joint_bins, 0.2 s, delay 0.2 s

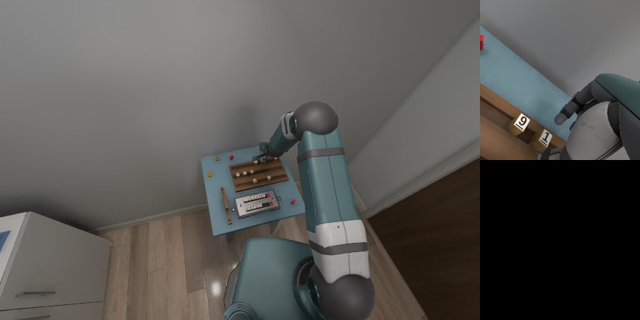R joints -20 59 99 -12 -1, 599 216 59, -5 -3 -100, 93 37 -5, 22, tips 15 21 124, 15 73 126, 6 43 74. Torso joints 760. Base. Head 14 56. Camera 9 191 899, 54 14 -83, 25 -97 0

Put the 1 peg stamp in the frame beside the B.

128 132 126 126 128 39 128 133 128 128 123 128 128 128 128 128 128 128 128 128 128
